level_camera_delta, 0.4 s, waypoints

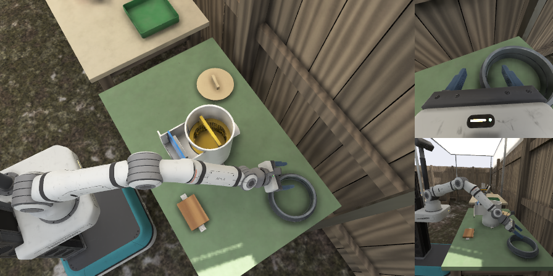R 312 1174 302, 82 55 18, 21 1 -98, 82. Camera 1237, 0 93 36, 100 0 0

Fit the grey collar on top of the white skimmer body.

R508520501500500499454
